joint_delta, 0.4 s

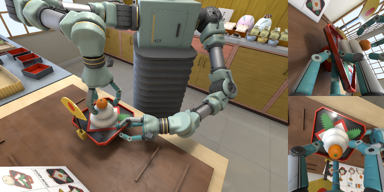R joints 109 57 -108 119 128 -100 52, 424 -284 166, 1 0 -100, 78 63 1, 75, tips 0 -45 146, 39 23 147, -40 23 147. L joints 50 8 -73 72 -58 40 -97, 471 -225 76, -8 -99 -13, -2 -12 99, 1, tips 0 10 144, 7 -6 146, -2 -6 146. Torso joints 347. Base. Camera 816 -183 515, -77 10 -63, 8 100 5

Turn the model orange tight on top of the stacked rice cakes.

R494498498498495501500484t500509500i492495500m507496500 L500500499500499499500538t500474482i465522466m531523466
